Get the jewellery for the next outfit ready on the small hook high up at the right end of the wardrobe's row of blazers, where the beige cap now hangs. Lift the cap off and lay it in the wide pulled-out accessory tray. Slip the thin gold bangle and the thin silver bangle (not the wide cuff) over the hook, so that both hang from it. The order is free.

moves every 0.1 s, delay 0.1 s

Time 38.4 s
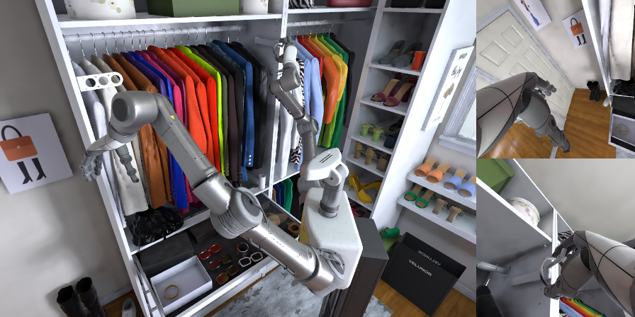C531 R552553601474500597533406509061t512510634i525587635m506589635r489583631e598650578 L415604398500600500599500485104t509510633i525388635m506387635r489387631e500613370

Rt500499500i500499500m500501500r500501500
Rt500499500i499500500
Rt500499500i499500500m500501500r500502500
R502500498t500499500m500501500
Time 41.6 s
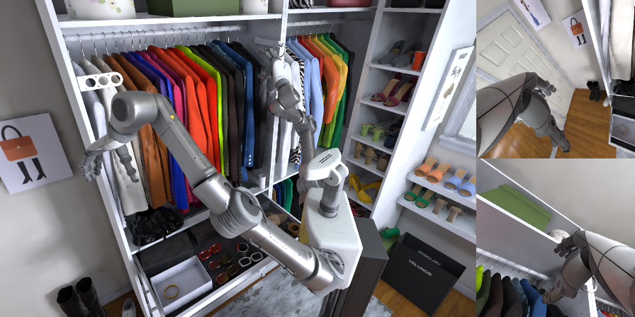C531 R523565567438501579510401509088t510499634i525604635m507603635r489603631e594647578 L415604398500600500599500484104t509510633i525388635m506387635r489387631e500614370

R442527464502476488500r500499500e497497499
R445529463501477488500t500504500i500498500m500498500
R445533463500478488500t500510501i500495501m500497500
R448535462498479488500t500501500i500499500m500499500
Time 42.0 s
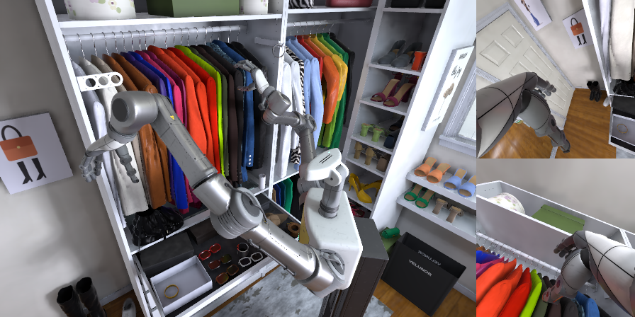C531 R498577551418512555490401506085t510501634i525602636m507602635r489602631e592646577 L415604398500600500599500485104t509510633i525388635m506387635r489387631e500613370

R450538462498480487500t499501500i500499500m500499500
R452540461497482486500t499495499i500502499m500501500
R454543461496484486500e477488494
R456546462495487486500e475487493
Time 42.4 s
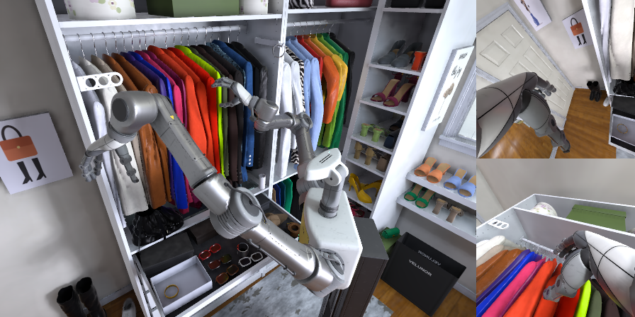C531 R476594535410529531470405504080t511504635i525600636m507600635r489601631e585643576 L415604398500600500599500485104t509510633i525388635m506387635r489387631e500613370

R458548463495489485500
R459551465495490485500
R460553466495491484500
R462555467494494484500e462490488
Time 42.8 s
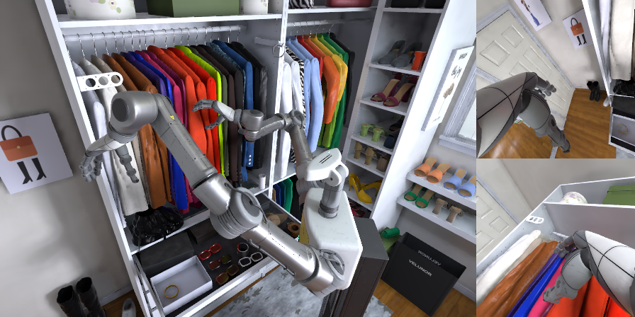C531 R458616519414550514450413503083t511502634i525601635m507601635r489601631e573638573 L415604398500600500599500485104t509510633i525388635m506387635r489387631e500613370

R464556467494496484500e459490485
R466558466494497484500e457493483
R468559466494498484500e454496481
R470560468495501484500e452498479
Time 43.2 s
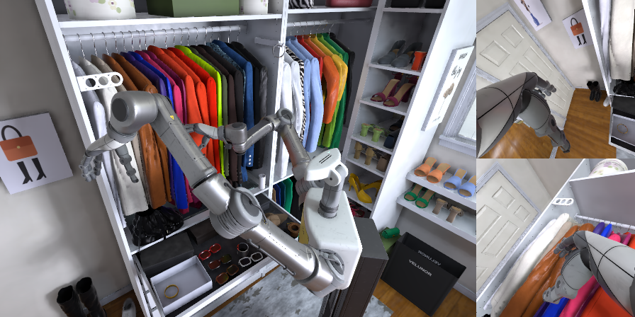C531 R441644503430571503429430506083t511502634i525601635m507601635r489601631e553634565 L415604398500600500599500485104t509510633i525388635m506387635r489387631e500614371

R471561468495502485500e450500476
R473562468495504485500e449503472
R475563467495505485500e449506469
R477563466496507485500e448510466
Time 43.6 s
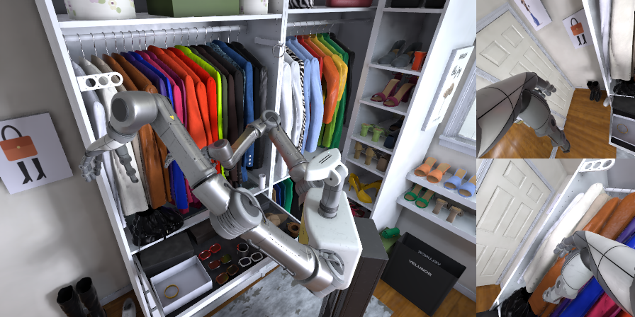C531 R430667492446584499417446513083t511502634i525601635m507601635r489601631e538634557 L415604398500600500599500485104t509510633i525388635m506387635r489387631e500613370

R479563466496508486500e448513462
R481564466497509487500e449517458
R483565465497511488500e451521455
R486565464498512489500e453526452
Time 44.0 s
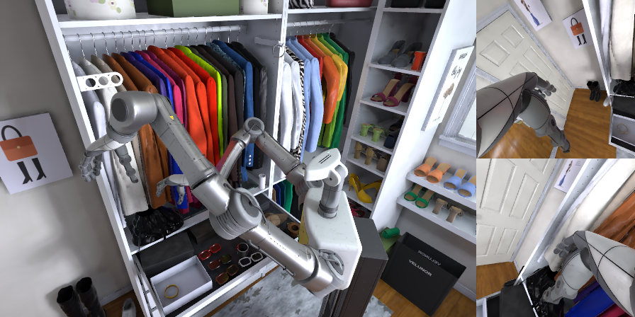C531 R422695478465594499409466525083t511502634i525601635m507601635r489601631e517639542 L415604397500600500599500485104t509510633i525388635m506387635r489387631e501613370

R488565464498512489500e456531450
R491566464499513490500e460536448
R493566464499513491500e465540447
R496566464499513492500e469545446
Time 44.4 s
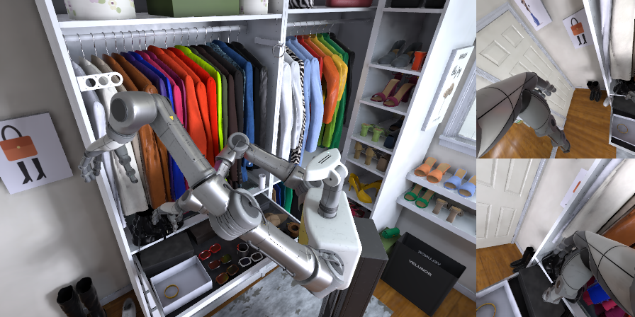C531 R417724463481598501411483542083t511502634i525601635m507601635r489601631e500650521 L415604397500600500599500485104t509510633i525388635m506387635r489387631e501613370

R498565465499514493500e475547447
R501565465498513493500e480550447
R503565467498512494500e486553450
R503559475499510496500e492551459
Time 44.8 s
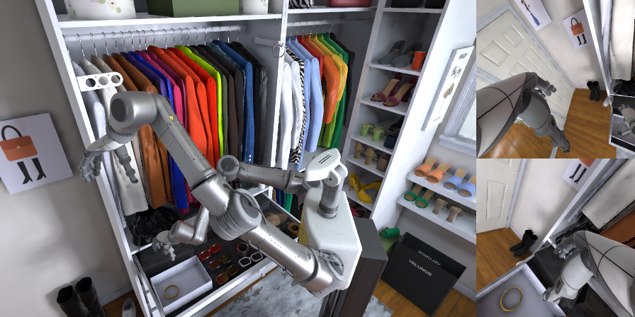C531 R416752447494600502419494559083t511502634i525601635m507601635r489601631e489669499 L415604397500600500599500485104t509510633i525388635m506387635r489387631e501613370

R503550483499507498500e496544468
R502538491499504499500e500534480
R502527497e501525489
R502514501e500515494
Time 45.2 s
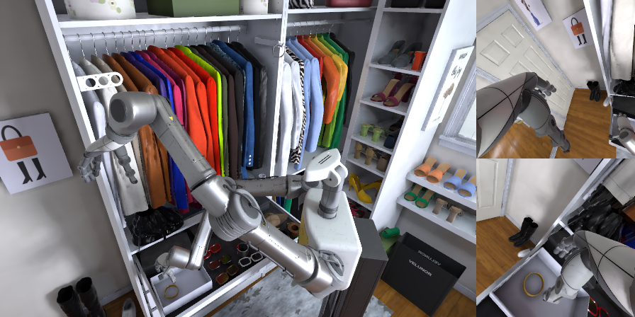C531 R417774438500600501426500567083t511502634i525601635m507601635r489601631e487686486 L415604397500600500599500485104t509510633i525388635m506387635r489387631e501613370

hold
R501499501
hold
R501500501
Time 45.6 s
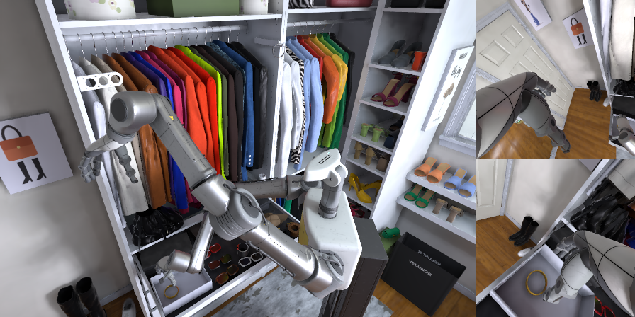C531 R417778438500600501426500567083t511502634i525601635m507601635r489601631e487689485 L415604397500600500599500484104t509510633i525388635m506387635r489387631e501613370

R503507501499501500500
R504516501
R504523501
R503528501
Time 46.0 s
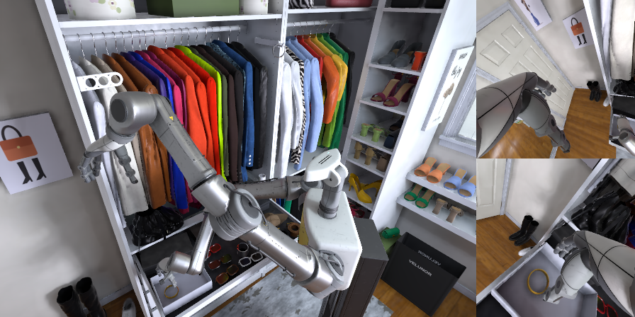C531 R417782438500600500427500568083t511502634i525601635m507601635r489601631e488692485 L415604397500600500599500485104t509510633i525388635m506387635r489387631e501613370

R503532501e504526491
R502534501e505528488
R502529500e505526488
R502522501e505521491
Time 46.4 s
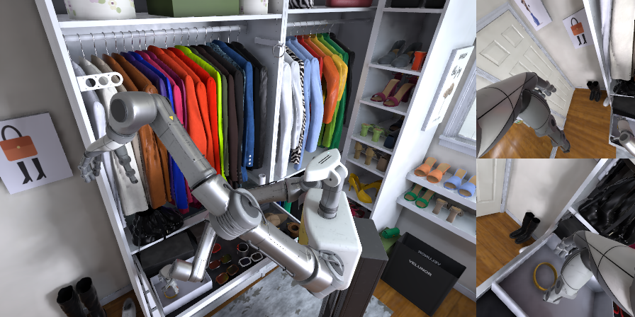C531 R418795438500600500427501568083t511502634i525601635m507601635r489601631e489702482 L415604397500600500599500485104t509510633i525388635m506387635r489387631e501613370

R502516502
R502512501
R502509501
R501505501
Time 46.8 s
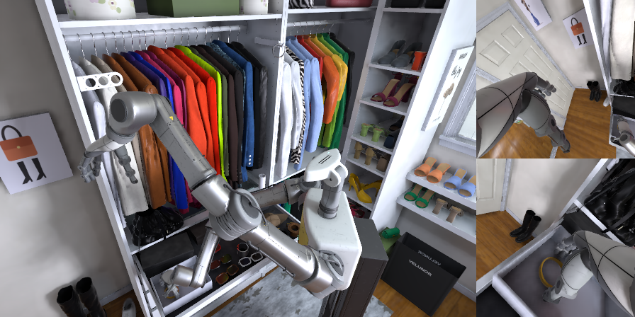C531 R418803438500600500427500568083t511502634i525601635m507601635r489601631e490708479 L415604397500600500599500485104t509510633i525388635m506387635r489387631e501613370

hold
R502502501
R502502501499500500500
Rt500501500i500498500m500498501r500499500
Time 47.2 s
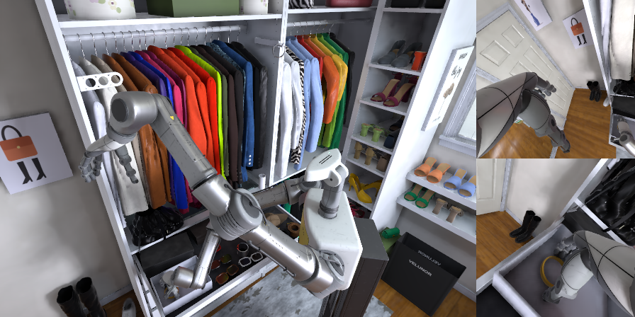C531 R418804438499600500427499568083t511502634i525601635m506600635r489601631e491710478 L415604397500600500599500485104t509510633i525388635m506387635r489387631e501613370

Rt501504500i500494500m500494501r500495500
Rt501508500i500491500m500491500r500492500
Rt502510500i500490500m500488500r500489500
Rt502511500i500490500m500488500r500489500
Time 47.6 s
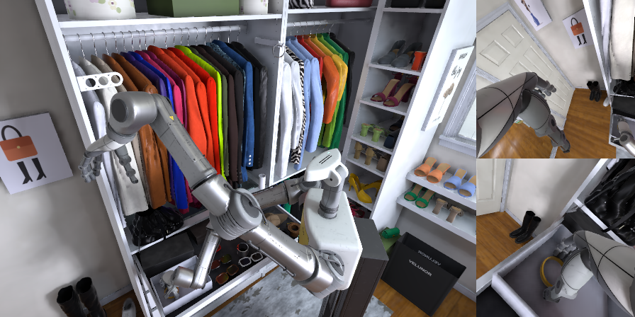C531 R418804438499600500427499568071t511506634i525592635m506594635r489593631e491709479 L415604397500600500599500485104t509510633i525388635m506387635r489387631e500613370

Rt502511500i500489500m500489500r500489500
Rt500499500i500495500m500500501r500495500
Rt500502500i500499500r500498500
Rt500508500i499498500m500499500
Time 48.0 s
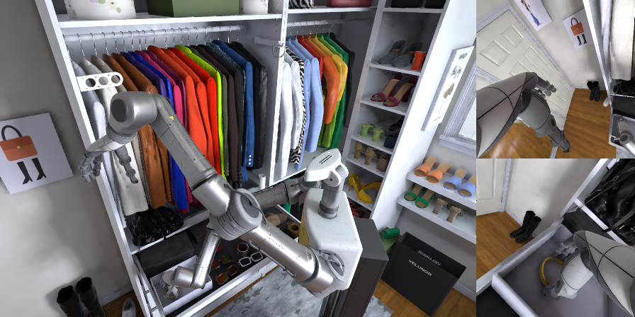C531 R418804439499600500427499568064t512508634i525586635m506589635r489585632e491709479 L415604397500600500599500485104t509510633i525388635m506387635r489387631e500613370

Rt501515500i499496500m500498500
Rt501516499i499494499
Rt501515499i500493499m500495499
R502502501t501514499i500492499
Rt501514499m500494500
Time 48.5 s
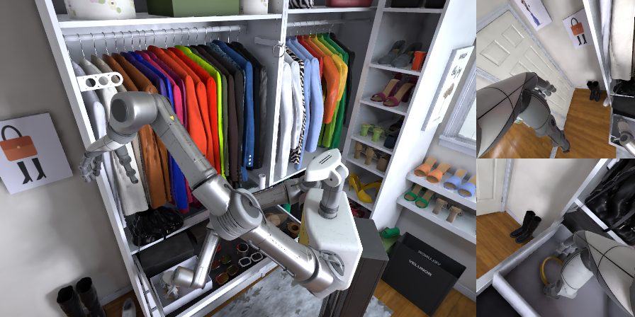C531 R418804438499600500427500568062t512511634i525587635m506590635r489586632e491709479 L415604397500600500599500485104t509510633i525388635m506387635r489387631e500613370

Rt501514499
Rt501514499r500498500
Rt501514499
Rt501514499
R502501501t501514499
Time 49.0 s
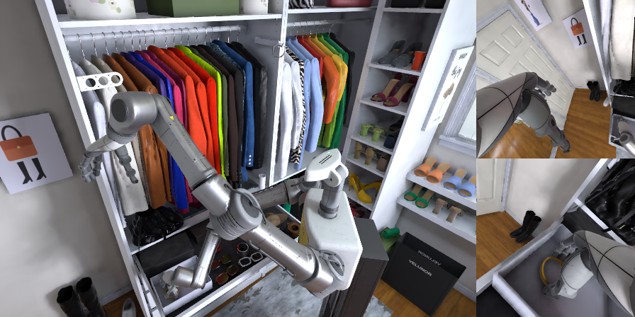C531 R418804438499600500427500568061t512511634i525586635m506590635r489586632e491709479 L415604397500600500599500485104t509510633i525388635m506387635r489387631e501613370

R502491501t501514499
R502477501t501514499
R502461502t501514499e493471509
R502450502t501514499r500498499e493462510
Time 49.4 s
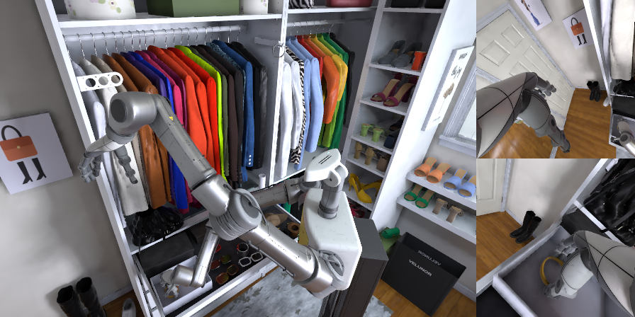C531 R418799438499600500427500568061t512511634i525586635m506590635r489586632e489703482 L415604397500600500599500485104t509510633i525388635m506387635r489387631e501613370

R503440505t501514499e494457515
R504434511501499499500t501514499e497453521
R504428518502497499500t501514499i499493500e500449526
R505427524502496500500t500514499e504447531
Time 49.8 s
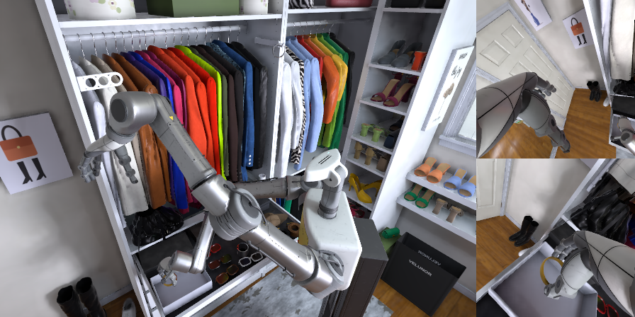C531 R418778440499600500426499568061t512511634i526586635m506590635r489585631e487688488 L415604397500600500599500485104t509510633i525388635m506387635r489387631e501613370

R508426528503495500500t500514499m500495499e508447533
R510426529503495501500t500514499e512448532
R512427529503494502500t500514499i499493499e516450532
R514428529503494502500t500514499e520454533
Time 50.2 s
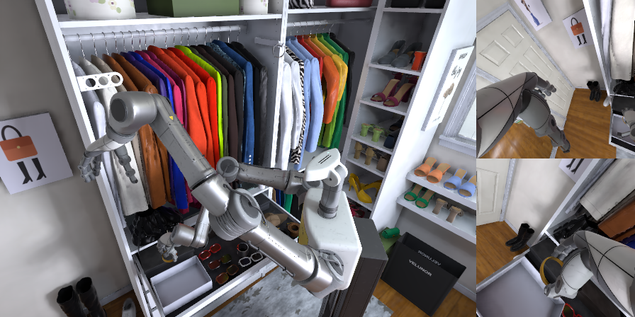C531 R420748451497600503422496562061t512511634i525586636m506590635r489585631e490664502 L415604397500600500599500485104t509510633i525388635m506387635r489387631e501613370

R516428530504494503500t500514499e524456532
R517429531504494505500t500514499e528457532
R518429531505494506500t500514499
R520429531505494506500t500514499
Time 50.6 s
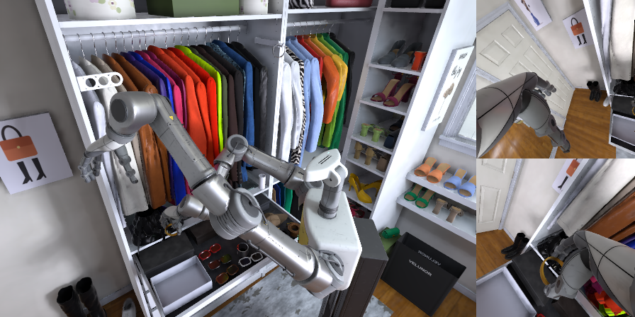C531 R426718463490599507417488555061t512510634i525586635m506590635r489585631e501645517 L415604397500600500599500485104t509510633i525388635m506387635r489387631e501613370

R522430531505495507500t500514499e536468532
R523431532505495508500t500514499e539470530
R524432532506496510500t500514499e541473530
R525432532506496511500t500514499e542478529
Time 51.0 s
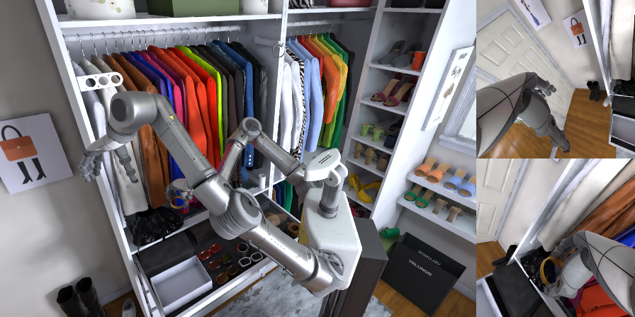C531 R433690476478597513415475547061t512510634i525586635m506590635r489585631e516630532 L415604397500600500599500484104t509510633i525388635m506387635r489387631e501613370

R527433532506497511500t500514499e543482528
R528434532506498511500t500514499e543487527
R529436532507499512500t500514499e542491525
R529436533507500513500t500514499r501499500e541494524
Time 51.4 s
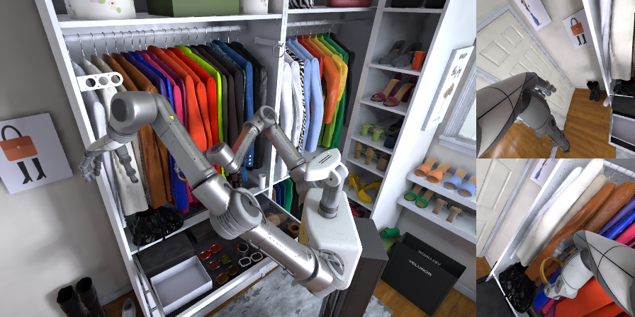C531 R443662490462590519419457540061t512510634i525586635m506590635r489585631e535622544 L415604397500600500599500485104t509510633i525388635m506387635r489387631e501613370

R531437533507500514500t500514499e540497523
R533439533507501514500t500514499e539501522
R535441534508503514500t500514499e537504520
R536442535508504514500t500514499e535506518
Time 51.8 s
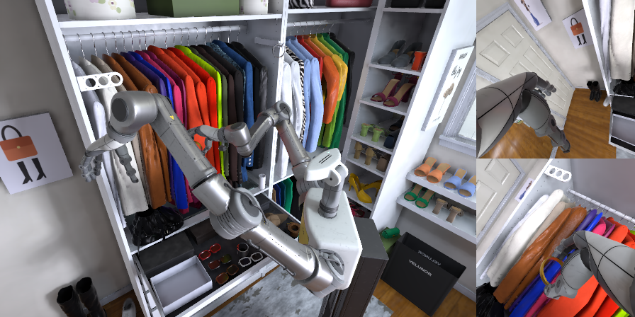C531 R454635505444579527429438534061t512510634i525586635m506590635r489585631e554620555 L415604398500600500599500484104t509510633i525388635m506387635r489387631e500613370

R538444535507505515500t500514499e533508517
R539447535507506515500t500514499e531510516
R541449535508508514500t500514499
R543451536508509514500t500514499
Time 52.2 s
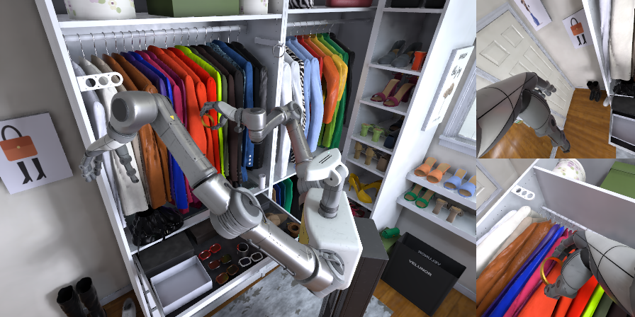C531 R469611521431562538447422531061t512510634i525586635m506590635r489585631e569624563 L415604398500600500599500485104t509510633i525388635m506387635r489387631e500613370

R546453536507510515500t500514499
R547455536507511515500t500514499
R549457537507512514500t500514499
R551460536507513513500t500514499e521513508
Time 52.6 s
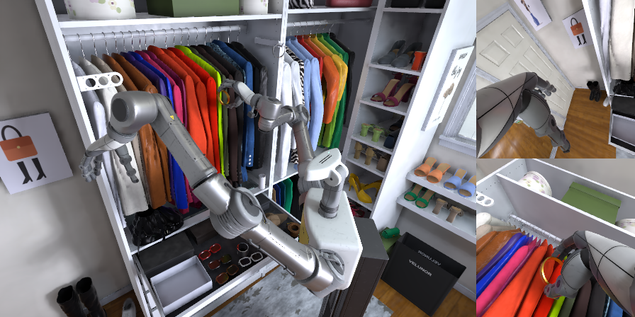C531 R487591537427542553469410529061t512510634i525586635m506590635r489585631e580630569 L415604398500600500599500485104t509510633i525388635m506387635r489387631e500614370

R554462535506515513500t500514499
R556463533506516513500t500514499
R557465530506517513500t500514499
R558466528506518513500t500514499
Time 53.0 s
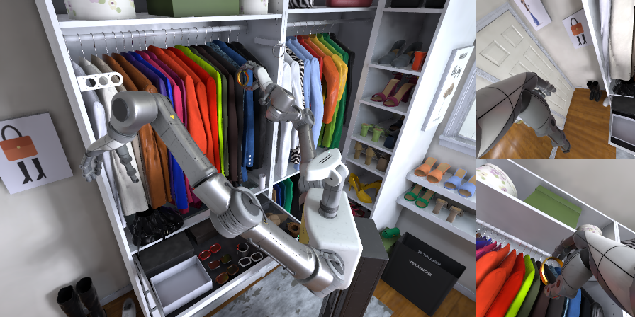C531 R509574554433524570491403525061t512510634i525586635m506590635r489585631e588636573 L415604398500600500599500485104t509510633i525388635m506387635r489387631e500614371

R560467525505519513500t500514499
R562468522504519512500t500514499
R563469518503519512500t500514499
R563470515502519512500t500514499
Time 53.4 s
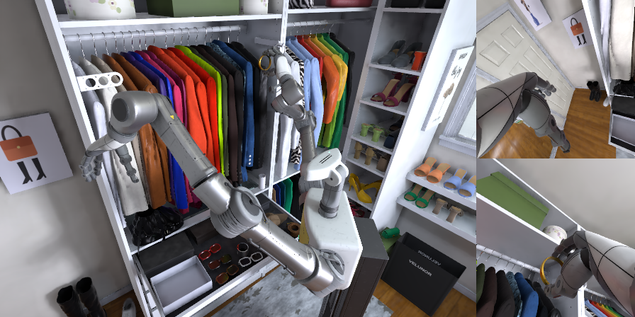C531 R535560567450508586514403518061t512510634i525586635m506590635r489585631e592639574 L415604398500600500599500485104t509510633i525388635m506387635r489387631e500614371

R553474515502517510500t500514499e496499500
R538480516501513507500t500514499e496501501
R519488518501508504500t500514499
R506492518501504502500t500514499
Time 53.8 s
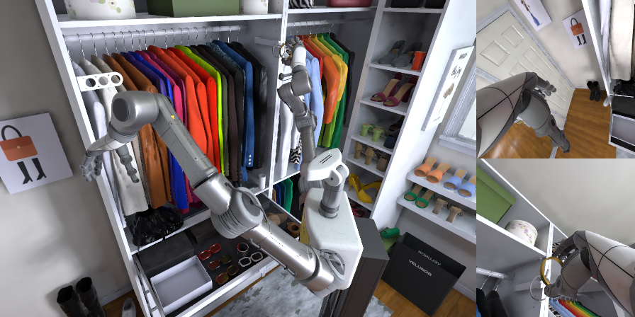C531 R557550575470502595531406511061t512510634i525586635m506590635r489585631e592639574 L416604398500600500599500485104t509510633i525388635m506387635r489387631e500614370

R500496512t500514499
Rt500514499
Rt500514499
Rt500514499
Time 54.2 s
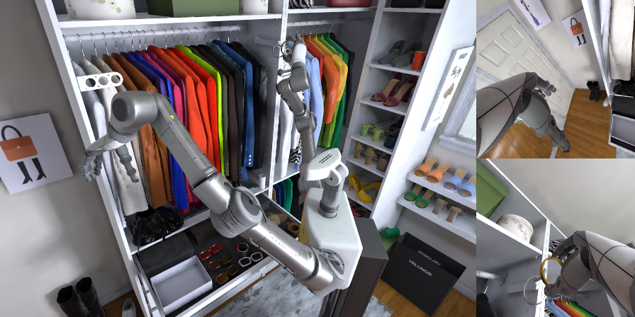C531 R558548581474501596533406510061t512510634i525586635m506590635r489585631e592641575 L415604398500600500599500485104t509510633i525388635m506387635r489387631e500614371

R502498496t500514499
Rt500514499
R500498502t500514499
R497496509t500514499
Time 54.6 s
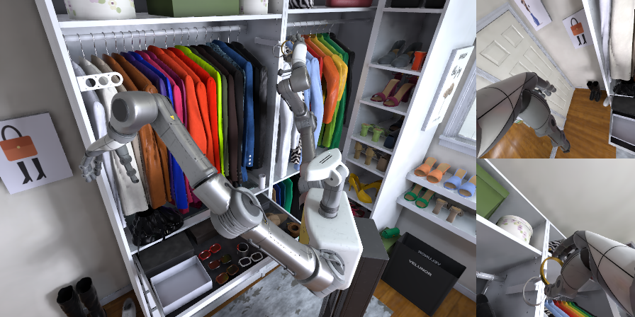C531 R558548581474500596533406509061t512510634i525586635m506590635r489585631e592641575 L415604397500600500599500485104t509510633i525388635m506387635r489387631e500614371

R495495515t500514499
R494495520t500514499
R494498522501501501500t500514499
R495501523t500514499
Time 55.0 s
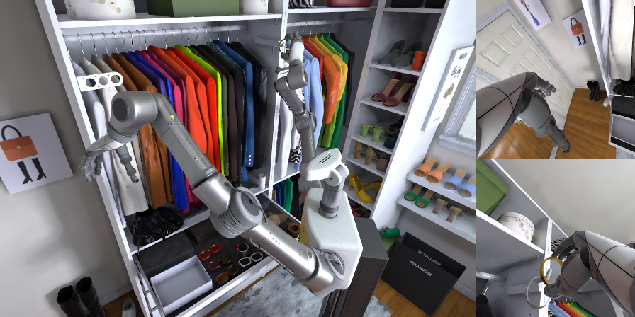C531 R556547587474501596533406510061t512510634i525586635m506590635r489585631e592642575 L415604398500600500599500485104t509510633i525388635m506387635r489387631e500614371

R496505521t500514499
R498508515t500514499
R499511509t500514499r500499501
R501511502t500514499
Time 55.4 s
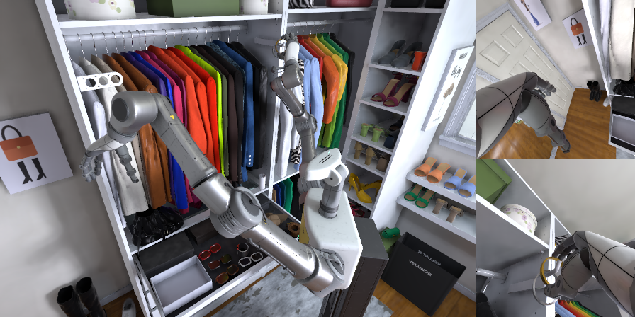C531 R553549597475500597533406509061t512510634i525586635m506590635r489585631e595647577 L415604398500600500599500485104t509510633i525388635m506387635r489387631e500614370

R501509498t500514499
R501507497t500514499r500498500
R501505497t500509500i499496500m500497500r500499500
Rt500501500i500498500m500499500r500499500
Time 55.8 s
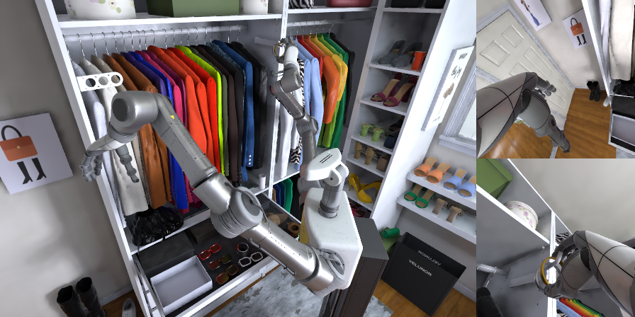C531 R553553598474499597534406508061t512511634i525587635m506590635r489586632e597649578 L415604398500600500599500485104t509510633i525388635m506387635r489387631e500614370

Rt500499500i500498500m500499500r501500500
R502501499500500500500t500498500i499497500m500500499r500501500
Rt500499500i499497500m500501500
Rt500499500i499497500r500502500
